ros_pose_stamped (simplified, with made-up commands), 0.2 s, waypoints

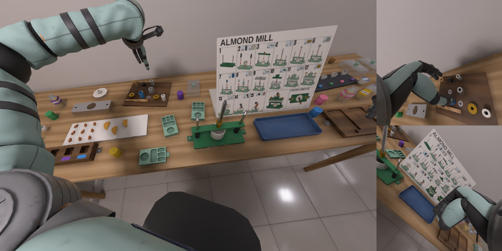R 442 -297 232, -2 -1 -100, 92 39 -2, 0, tips 18 37 68, 14 41 104, 5 37 62. L 598 366 180, 3 -2 -100, -61 -79 0, 52, tips 13 -7 104, 20 -72 105, 6 -72 105. Base. Head 17 46. Camera 172 24 469, 51 21 -84, 29 -96 -6
right_pose: {position: {x: 0.4415, y: -0.2974, z: 0.2318}, orientation: {x: -0.551, y: -0.835, z: 0.010, w: 0.005}}
right_gripper: {position: 0.0000}
right_thumb: {thumb_x: 0.0182, thumb_y: 0.0370, thumb_z: 0.0676}
right_index: {index_x: 0.0144, index_y: 0.0407, index_z: 0.1044}
right_middle: {middle_x: 0.0054, middle_y: 0.0368, middle_z: 0.0624}
left_pose: {position: {x: 0.5980, y: 0.3656, z: 0.1801}, orientation: {x: 0.946, y: -0.325, z: 0.019, w: 0.006}}
left_gripper: {position: 0.0523}
left_thumb: {thumb_x: 0.0128, thumb_y: -0.0070, thumb_z: 0.1043}
left_index: {index_x: 0.0198, index_y: -0.0717, index_z: 0.1055}
left_middle: {middle_x: 0.0056, middle_y: -0.0722, middle_z: 0.1050}
base: {forward: 0.0000, left: 0.0000, turn_left: 0.000}
head: {pan: 0.299, tilt: 0.799}

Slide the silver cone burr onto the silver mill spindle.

right_pose: {position: {x: 0.4416, y: -0.2975, z: 0.2317}, orientation: {x: -0.551, y: -0.835, z: 0.010, w: 0.005}}
right_thumb: {thumb_x: 0.0185, thumb_y: 0.0376, thumb_z: 0.0678}
right_index: {index_x: 0.0139, index_y: 0.0412, index_z: 0.1045}
right_middle: {middle_x: 0.0052, middle_y: 0.0365, middle_z: 0.0620}
left_pose: {position: {x: 0.6131, y: 0.3922, z: 0.1435}, orientation: {x: 0.956, y: -0.292, z: 0.008, w: -0.009}}
left_gripper: {position: 0.0524}
left_thumb: {thumb_x: 0.0129, thumb_y: -0.0067, thumb_z: 0.1043}
left_index: {index_x: 0.0198, index_y: -0.0720, index_z: 0.1055}
left_middle: {middle_x: 0.0056, middle_y: -0.0720, middle_z: 0.1050}
base: {forward: 0.0000, left: 0.0002, turn_left: 0.000}
